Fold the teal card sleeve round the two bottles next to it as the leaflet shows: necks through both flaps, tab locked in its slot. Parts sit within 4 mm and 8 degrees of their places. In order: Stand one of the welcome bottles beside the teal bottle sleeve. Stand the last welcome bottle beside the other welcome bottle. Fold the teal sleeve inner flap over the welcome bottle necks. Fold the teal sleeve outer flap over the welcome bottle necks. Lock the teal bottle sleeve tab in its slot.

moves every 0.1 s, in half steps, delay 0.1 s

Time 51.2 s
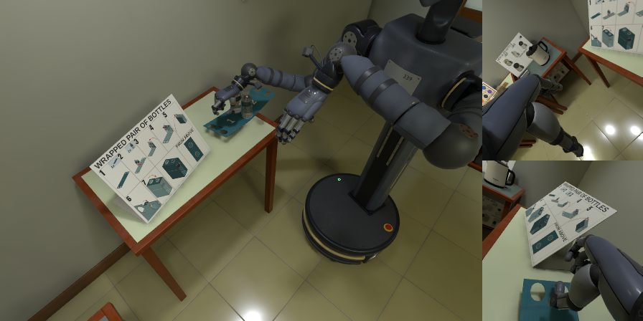C551 R466720486480593471419467451024t516519606i516575608m506543574r490540565l478540558e568712530 L532654402500600500586500551096t515512623i521394624m504394625r487393622l472396602e600619350

R475526482527500482500r500501501
R482530489527500482500r500500501l500500501
R487532494527500482500r500500501l500499501
R490536498527500482500
R492536499527502482500
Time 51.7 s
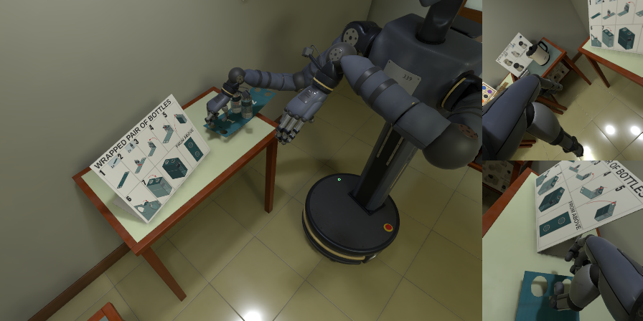C551 R462730485498600496416496446024t516519606i516575608m506543574r490540566l479539560e555706527 L532654402500600500586500551096t515512623i521394624m504394625r487393622l472396602e600619350

R492534499526500482500
R492532499524500484500
R493532497517500489500
R497534496511500494500
R503530504506500497500
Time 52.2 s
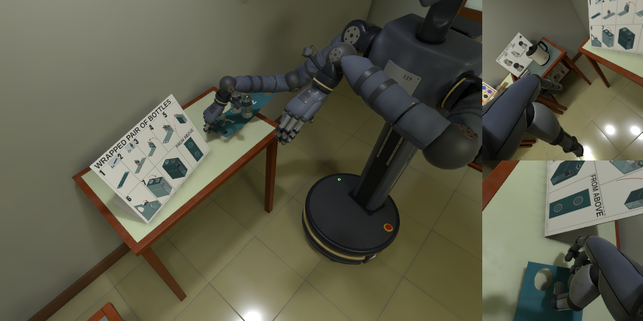C551 R461739486509599512416514447024t516519606i516575608m506543574r490540566l478539560e548702523 L532654402500600500586500551096t515512623i521394624m504394625r487393622l472396602e600619350

R508520511
R511514517
R513506518
R511488517498494500500
R508470515498490500500
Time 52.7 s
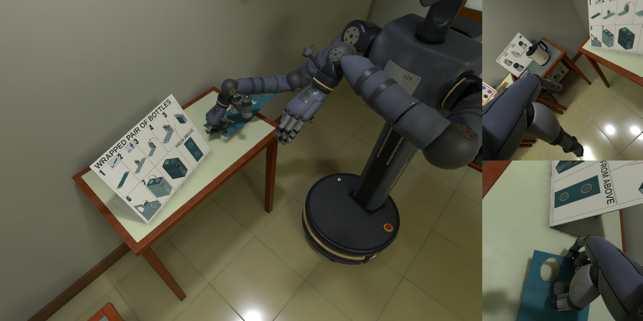C551 R464740490509599512418514445025t516519606i516575608m506543575r490540566l478539560e551703526 L532654402500600500586500551096t515512623i521394624m504394625r487393622l472396602e600619350

R508462515498488498500
R508460515498488498500i500499500
R509460517498488498500m500501500e496492515
R509460519496488501500e498492514
R509462521496486501500i500498499
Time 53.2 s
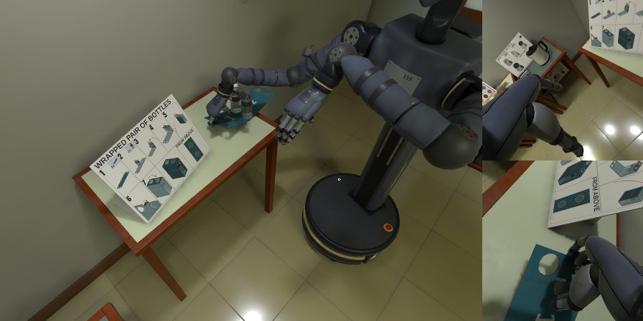C551 R466730494508599511424513436025t516519606i516575608m506544574r490540566l478539560e550701531 L532654402500600500586500551096t515512623i521394624m504394625r487393622l472396602e600619350

R512464522496486501500t500503500i500499499
R512464522496486499500t500504500
R512464524496486501500m500499500
R512464526494486501500
R515464530494486501500
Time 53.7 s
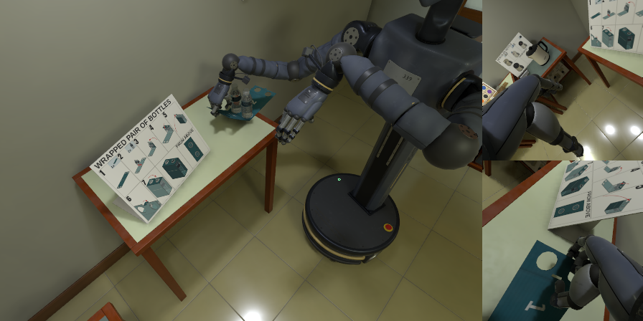C551 R469720500505600508433509426021t517523606i516575607m506543574r490540566l478539560e551698537 L532654402500600500586500551096t515512623i521394624m504394625r487393622l472396602e600619350

R517466532494486503500
R519470531494486503500t500497500i500499500
R518474527494490501500t500500499i501496499m500500498r500500498l500500499
R516478526494494501500t500504499i501492498m500500497r500500497l501500497
R516484524496496503500t500507498i501491497m500500497r500500497
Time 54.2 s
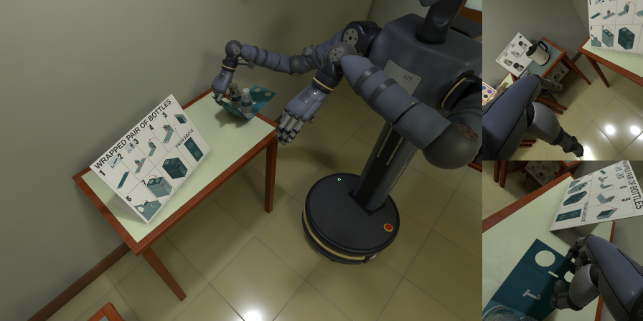C551 R473713508502600503441504419019t517523606i517571607m506543573r490540565l479539558e554696544 L532654402500600500586500551096t515512623i521394624m504394625r487393622l472396602e600619350

R516486522498498502500i501494498m500500497r500500497l501501497
R513488520498500500500t501507499i501494499m500500497r500500497l501501497
R513488518498500500500t501506499i501495499m500500497r500500497
R513490518498500500500t501505499i501495499m500500497r500500497l500500498
R513492518t501505499i501495500m500500497r500500497l500500498
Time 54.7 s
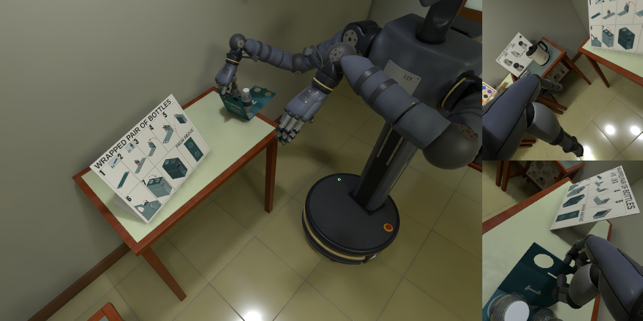C551 R477709513501600501442501419004t517533604i519562604m506543568r490540560l479540554e557696547 L532654402500600500586500551096t515512623i521394624m504394625r487393622l472396602e600619350

R513496516498500500500t501504499i501495500m500500497l500500498
R510496515t500504500i500495500m500500497r500501498l500501498
R505498509t500505499i500495499
Rt500505499i500495499m500501498l500501499
Rt501505499i501496499r499501499l500501499
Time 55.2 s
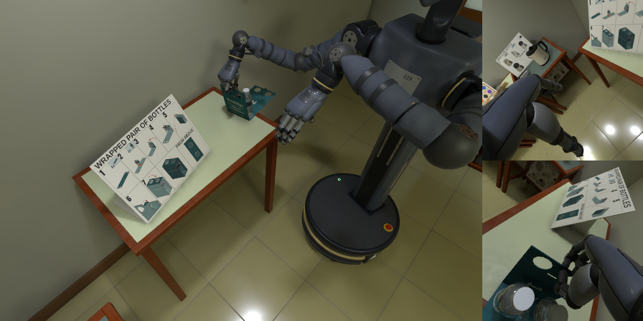C551 R479708516501600500442500419000t518540603i519555605m506544563r491541557l479541551e559696549 L532654402500600500586500551096t515512623i521394624m504394625r487393622l472396602e600619350

Ri501496499m500501499
R502500502t501505499i501495499r499501499
R507500505498500502500t500505498i500494498r500502499
R509500509m500501500
R510502513496500503500t500506497i501493497
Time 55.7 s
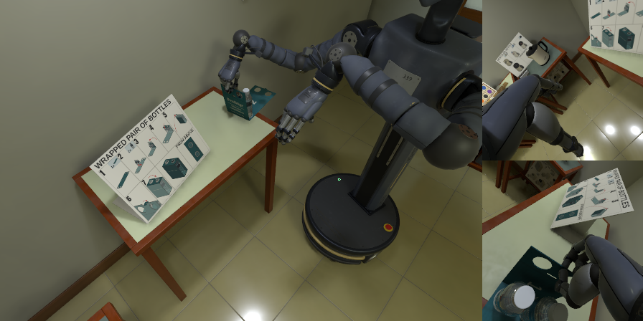C551 R480708517499600499442499419000t518541604i519555606m506545563r490543556l478542551e560696549 L532654402500600500586500551096t515512623i521394624m504394625r487393622l472396602e600619350

R513502516496500503500t501506497
R513504516494500503500
R512508514493500505500t501507497
R512510514491500505500
R513512516489498506500
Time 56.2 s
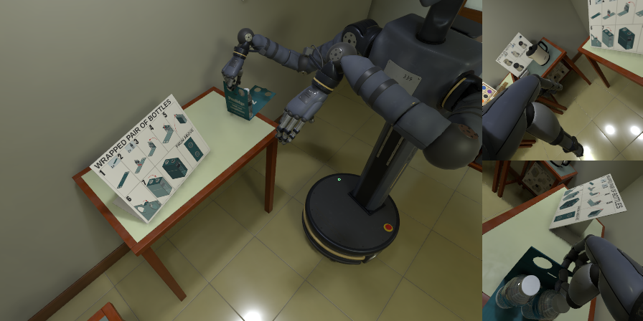C551 R483708521495600493442491419000t518541604i519555606m506545563r490543556l478542551e565699550 L532654402500600500586500551096t515512623i521394624m504394625r487393622l472396602e600619350

R513514516487498508500
R513516516487500508500
R511516517487500508500
R510518515485500510500
R510520515483500511500
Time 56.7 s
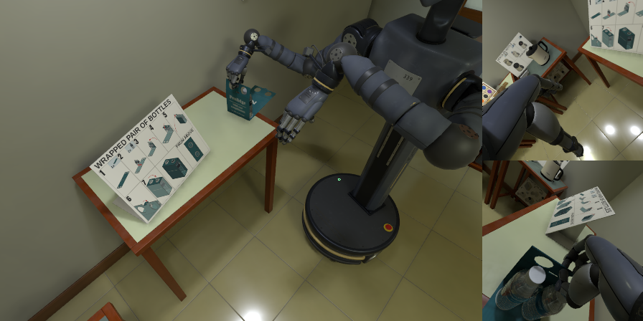C551 R486709525485597480444475421000t518541604i519555606m506545563r490543556l478542551e572705547 L532654402500600500586500551096t515512623i521394624m504394625r487393622l472396602e600619350

R510520515481500511500
R510522515481500511500
R510524513481500511500
R508522513481500511500
R508520511480500513500
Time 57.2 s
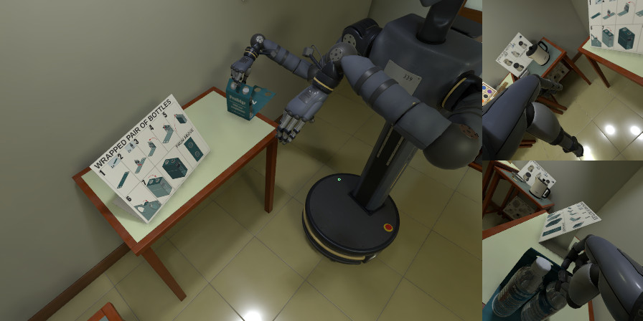C551 R488711528474589463448455427000t518540605i519555606m506545563r490543556l478542551e578710543 L532654402500600500586500551096t515512623i521394624m504394625r487393622l472396602e600619350

R508520511480500513500
R507520509480500513500
R505520507480500513500
R505520505478500514500
R503520506478500514500
